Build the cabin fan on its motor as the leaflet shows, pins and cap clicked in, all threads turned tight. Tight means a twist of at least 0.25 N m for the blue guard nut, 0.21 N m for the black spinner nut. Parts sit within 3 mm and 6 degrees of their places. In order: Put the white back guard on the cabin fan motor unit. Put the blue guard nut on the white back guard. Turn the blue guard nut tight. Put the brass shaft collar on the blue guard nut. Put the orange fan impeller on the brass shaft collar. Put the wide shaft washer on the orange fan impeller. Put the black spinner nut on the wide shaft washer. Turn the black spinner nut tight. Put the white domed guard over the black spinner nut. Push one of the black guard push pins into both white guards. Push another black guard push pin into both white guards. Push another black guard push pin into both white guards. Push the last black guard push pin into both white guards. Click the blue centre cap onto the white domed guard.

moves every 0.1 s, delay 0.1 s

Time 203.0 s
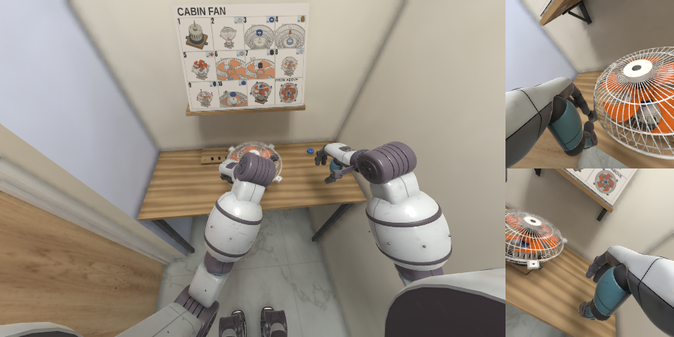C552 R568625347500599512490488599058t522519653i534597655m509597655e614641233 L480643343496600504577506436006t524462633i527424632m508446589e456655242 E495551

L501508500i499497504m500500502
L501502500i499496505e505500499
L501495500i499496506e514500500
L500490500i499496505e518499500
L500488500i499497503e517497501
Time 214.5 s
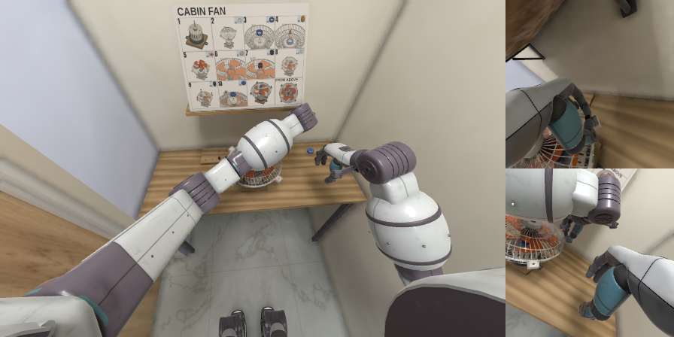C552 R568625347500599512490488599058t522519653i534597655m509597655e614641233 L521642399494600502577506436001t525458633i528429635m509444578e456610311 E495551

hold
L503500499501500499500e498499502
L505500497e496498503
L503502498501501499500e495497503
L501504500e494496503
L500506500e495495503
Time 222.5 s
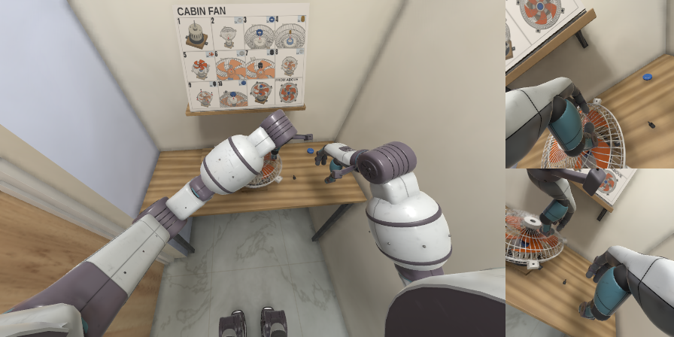C552 R568625347500599512490488599058t522519653i534597655m509597655e614641233 L519628375499600505508505400011t524464633i526419635m509446592e429624297 E495551

L477494501501504500500
L462493501502506499500
L452494501502507499500e451497485
L446497502502508499500e445495481
L445500504502508499500e445494477
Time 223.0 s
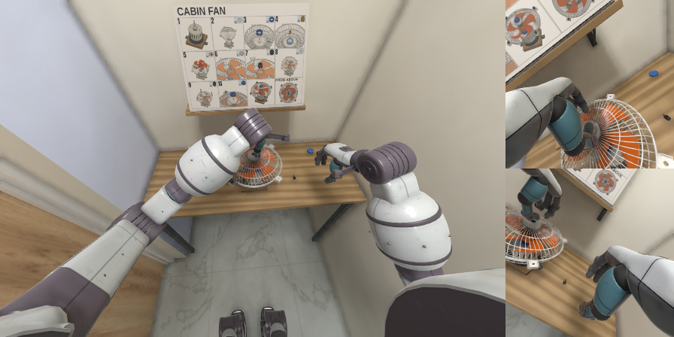C552 R568624347500599513490487599058t522519653i534597655m509597655e614641233 L499625376501600509497509400011t524464633i526419635m509446592e408623291 E495551

L445507506502508499500e447494474
L446511510502509500500
L450518514502509500500
L454523519501508499500
L459530523500508500500
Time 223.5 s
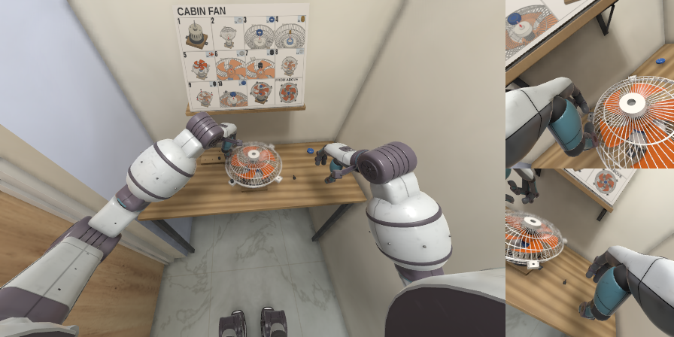C552 R568624347500599513490487599058t522519653i534597655m509597655e614641233 L469634383503599511480512403011t524464633i526419635m509446592e384619277 E495551

L465535526501508500500
L471538528500508500500
L476541530499508500500
L480542532499508500500
L483542534498507501500e507494515
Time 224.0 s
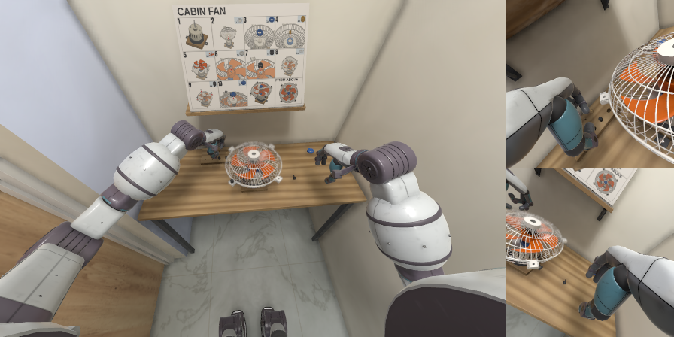C552 R568624347500599512490488599058t522519653i534597655m509597655e614641233 L455653397503600509466510406011t524464633i526419635m509446592e379616275 E495551

L486539534497507501500
L490535532496507501500
L494531519
L499523507
L501514500
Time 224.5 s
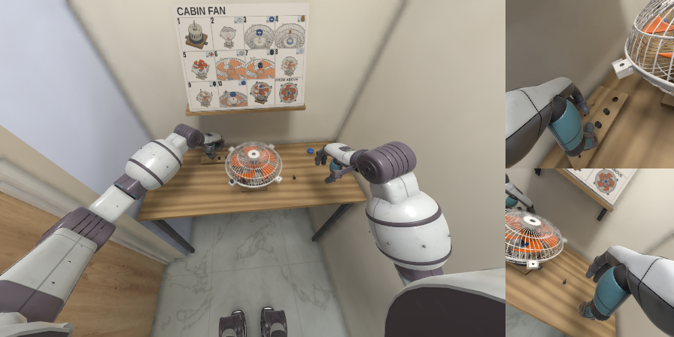C552 R568625347500599512490488599058t522519653i534597655m509597655e614641233 L450672409502600504458504409011t524464633i526419635m509446592e385615283 E495551

L502504499
hold
hold
L500501500
hold
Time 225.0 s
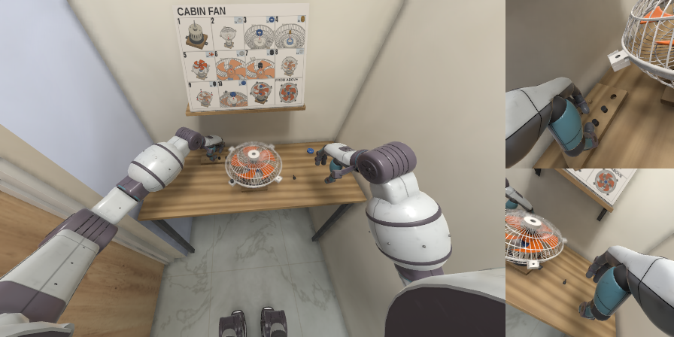C552 R568625347500599512490488599058t522519653i534597655m509597655e614641233 L450672410502600504458505409011t524464633i526419635m509446592e385615283 E495551

L500500500
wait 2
L501507500
L502513499499501501500
L502515499
L501512501500500500500
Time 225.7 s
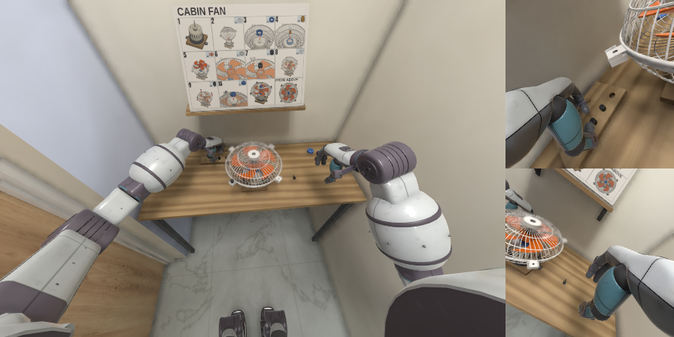C552 R568625347500599512490488599058t522519653i534597655m509597655e614641233 L451676409502600504457504410011t524464633i526419635m509446592e387616283 E495551

L500510500
L499507500
L499503500
hold
hold
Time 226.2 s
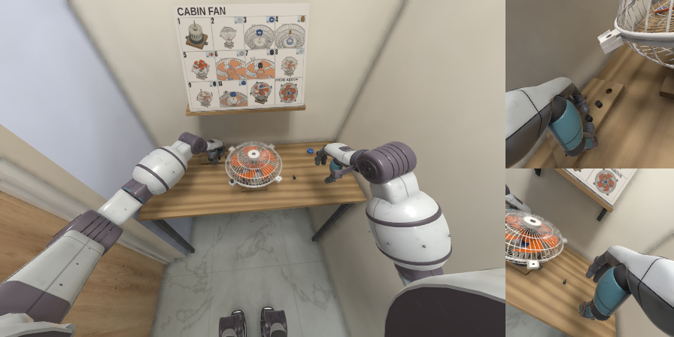C552 R568625347500599512490488599058t522519653i534597655m509597655e614641233 L451679410502600504457504410011t524464633i526419635m509446592e387617283 E495551

hold
hold
Lt500501501
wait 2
L500500500t500497501i500503501
Lt500496500i500505500
L500500500t500496500
L500500500t500497500i501505500
Li500505500
Lt500498500i500505500
